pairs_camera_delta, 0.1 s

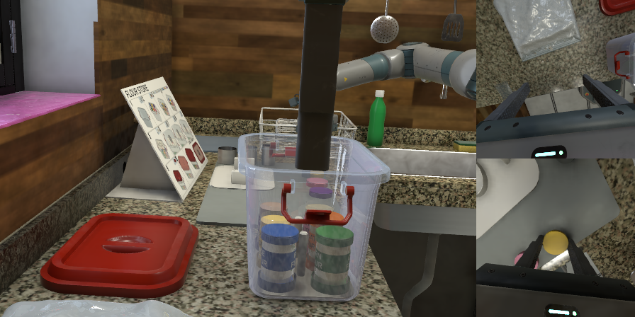R 220 38 1500, -4 97 23, 74 -12 66, 58. L 66 -19 452, -4 97 23, 14 -22 96, 128. Base. Camera 392, 4 -97 -23

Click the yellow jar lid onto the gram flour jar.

R: position x=-2 y=-27 z=-18 grip=-10 | L: position x=+0 y=+0 z=+0 | base forward=+0 left=+0 turn_left=+0.0
